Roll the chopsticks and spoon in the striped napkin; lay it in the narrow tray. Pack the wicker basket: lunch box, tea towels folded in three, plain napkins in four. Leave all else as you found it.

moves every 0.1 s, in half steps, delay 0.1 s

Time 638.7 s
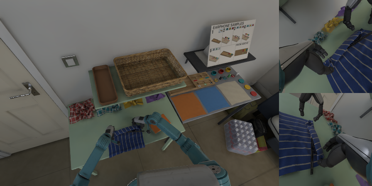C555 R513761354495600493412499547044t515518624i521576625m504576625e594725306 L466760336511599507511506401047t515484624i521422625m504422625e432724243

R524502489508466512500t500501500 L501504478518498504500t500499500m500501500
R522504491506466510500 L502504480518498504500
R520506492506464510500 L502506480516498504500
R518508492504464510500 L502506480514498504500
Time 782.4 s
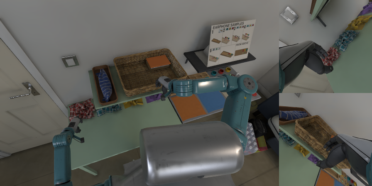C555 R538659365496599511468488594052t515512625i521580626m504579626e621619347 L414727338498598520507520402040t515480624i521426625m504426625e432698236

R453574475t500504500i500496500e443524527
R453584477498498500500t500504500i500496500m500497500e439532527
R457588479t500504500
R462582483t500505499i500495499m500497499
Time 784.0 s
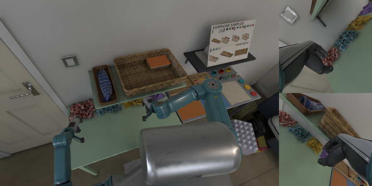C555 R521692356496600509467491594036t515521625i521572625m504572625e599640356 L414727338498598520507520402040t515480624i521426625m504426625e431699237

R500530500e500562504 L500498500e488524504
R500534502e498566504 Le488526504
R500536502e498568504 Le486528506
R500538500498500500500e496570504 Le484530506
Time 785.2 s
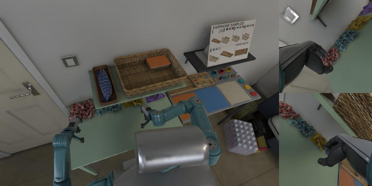C555 R521718356496600507467492594036t515521625i521572625m504572625e597684358 L414727338498598520507520402040t515480624i521426625m504426625e422718241

R500536500e488566504 Le482526514
R500534500e488562502 Le484522512
R500530500e488556498 Le486518512
R500526500e490552498 Le488516510
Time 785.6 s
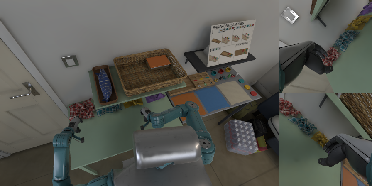C555 R521725356496600508467492594036t515521625i521572625m504572625e595699359 L414727338498598520507521402040t515480624i521426625m504426625e418723244

R500522500e492538500 Le490512508
R500516500e494522502 L500504500
R500510498502500500500e496508506
R500506498
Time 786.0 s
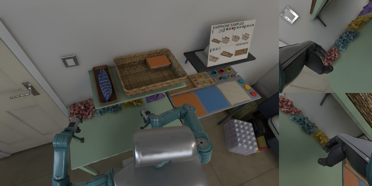C555 R522729356496600508467491594036t515521625i521572625m504572625e594707359 L414727338498598520507520402040t515480624i521426625m504426625e416726246

hold
hold
hold
R498504502 L500502502500502500500
R490514506e498492504 L504510510498508500500
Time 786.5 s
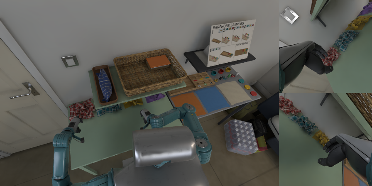C555 R521730356496600509467491594036t515521625i521572625m504572625e594707359 L414727338498598520507521402040t515480624i521426625m504426625e415727246

R478528511e492486506 L506518518498518500500
R468540517e486496502 L511526528498526500500t500496500i500502500m500501500
R460548519e480512494 L513530532496530500500t500499500i500501500
R458552521500500500500e478518493 L515534536496532500500t500497500i500502500
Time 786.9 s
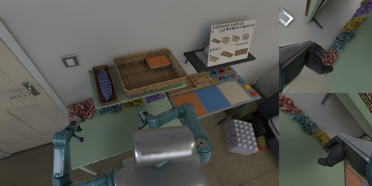C555 R517735358497600508467491594036t515521625i521572625m504572625e592706360 L416731342501598519496519402039t515480624i521426625m504426625e415727249

R456552521500500500500 L515534536496534500500t500501500m500501500
R457548523 L517534538496534500500
R457544525500500500500 L517534538496534500500i500499500m500499500
R459540529 L517534538496534500500i500499500m500501500
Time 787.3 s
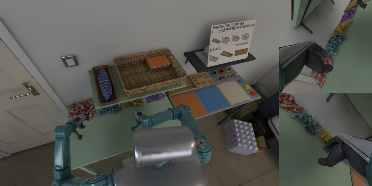C555 R508746363497600508468491594036t515521625i521572625m504572625e587710359 L419738349505599515472516405036t515478624i521428625m504427625e414726257

R459534533 L517534540496534502500
R457526537498500500500 L519534542496532502500i500501500
R457522541 L521534544496532502500
R457520547e468492501 L521534544496532504500
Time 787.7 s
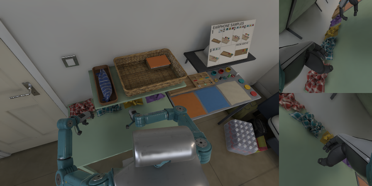C555 R499753369498600507468493594036t515521625i521572625m504572625e580712357 L423745358507599510449512415037t515479624i521427625m504428625e416725268

R457518549 L521534544498530504500
R457516549498500502500 L521534544498530504500
R459516549 L519532542496528504500
R463512545498500500500 L519528538496526504500
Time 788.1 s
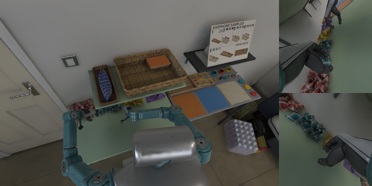C555 R490757379498600506468494594036t515521625i521572625m504572625e573711357 L428753367506600506430509429036t515479624i521428625m504428625e420723282

R467510539 L517524534498522504500
R475508531 L513518526500518502500
R483506522 L508514518500512502500
R490502512500500500500 L504508510500506502500
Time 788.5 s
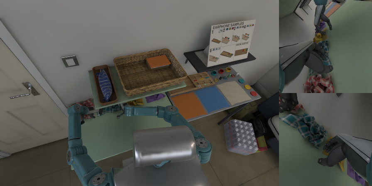C555 R483760388499600505468495595036t515521625i521572625m504572625e565710356 L431758374505600503419506442036t515479624i521428625m504428625e424719293

hold
hold
hold
R498502502500490500500 L500502502
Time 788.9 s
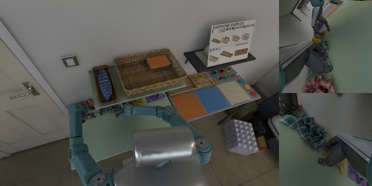C555 R482760389499600505468495595036t515521625i521572625m504572625e564709355 L432759375504600503417505444036t515479624i521428625m504428625e425718295

R496502506500478500500t500501500i500499500 L502502506
R494502508500470500500e516488512 L502504508500498500500
R492502510502466498500 L502504510500498502500
R492502510502464498500 L502504510502498502500
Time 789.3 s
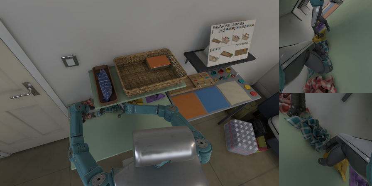C555 R481761391499600505452495588035t515522625i521572625m504572625e566708357 L432760376504600503418505443036t515479624i521428625m504428625e426718296

R492502510500462500500 L502504510
R492502510500462500500 L502506508502498502500
R490502508502464500500 L502506510
R492502508502464498500 L502506510500498502500
